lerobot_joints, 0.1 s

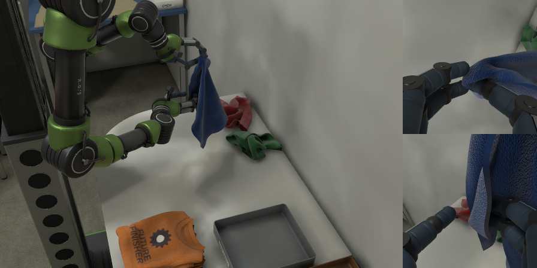R joints -35 -22 95 98 -40 -11, 394 85 261, 81 57 -18, 58 -82 0, 30, tips 0 -24 145, 12 23 147, -12 22 147. L joints -35 -19 140 -9 -96 39, 437 77 417, 91 0 -42, -42 -17 -89, 0, tips 0 6 142, 12 -9 145, -12 -8 144. Torso joints 837. Base. Camera 61 -1103 1152, 23 72 -65, 95 -30 0
{"right_j1.pos": -35.0, "right_j2.pos": -21.7, "right_j3.pos": 94.7, "right_j4.pos": 97.9, "right_j5.pos": -40.5, "right_j6.pos": -10.7, "right_grip.pos": 23, "right_thumb_x.pos": 0.0, "right_thumb_y.pos": -24.1, "right_thumb_z.pos": 145.3, "right_index_x.pos": 11.5, "right_index_y.pos": 22.9, "right_index_z.pos": 146.8, "right_middle_x.pos": -11.5, "right_middle_y.pos": 22.3, "right_middle_z.pos": 146.9, "left_j1.pos": -35.5, "left_j2.pos": -19.3, "left_j3.pos": 140.0, "left_j4.pos": -9.1, "left_j5.pos": -95.8, "left_j6.pos": 38.6, "left_grip.pos": 0, "left_thumb_x.pos": 0.0, "left_thumb_y.pos": 5.5, "left_thumb_z.pos": 141.9, "left_index_x.pos": 11.5, "left_index_y.pos": -9.0, "left_index_z.pos": 144.8, "left_middle_x.pos": -11.5, "left_middle_y.pos": -7.5, "left_middle_z.pos": 144.1, "t1.pos": 837.4, "forward.pos": 0.0, "left.pos": 0.0, "turn_left.pos": 0.0}

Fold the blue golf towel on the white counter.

{"right_j1.pos": -35.0, "right_j2.pos": -21.7, "right_j3.pos": 94.7, "right_j4.pos": 97.9, "right_j5.pos": -40.5, "right_j6.pos": -10.7, "right_grip.pos": 24, "right_thumb_x.pos": 0.0, "right_thumb_y.pos": -24.6, "right_thumb_z.pos": 145.0, "right_index_x.pos": 11.5, "right_index_y.pos": 23.2, "right_index_z.pos": 147.3, "right_middle_x.pos": -11.5, "right_middle_y.pos": 22.4, "right_middle_z.pos": 146.7, "left_j1.pos": -35.5, "left_j2.pos": -19.4, "left_j3.pos": 140.0, "left_j4.pos": -9.1, "left_j5.pos": -95.7, "left_j6.pos": 38.6, "left_grip.pos": 0, "left_thumb_x.pos": 0.0, "left_thumb_y.pos": -16.9, "left_thumb_z.pos": 128.1, "left_index_x.pos": 11.5, "left_index_y.pos": 10.8, "left_index_z.pos": 134.8, "left_middle_x.pos": -11.5, "left_middle_y.pos": 10.3, "left_middle_z.pos": 135.1, "t1.pos": 837.4, "forward.pos": 0.0, "left.pos": 0.0, "turn_left.pos": 0.0}
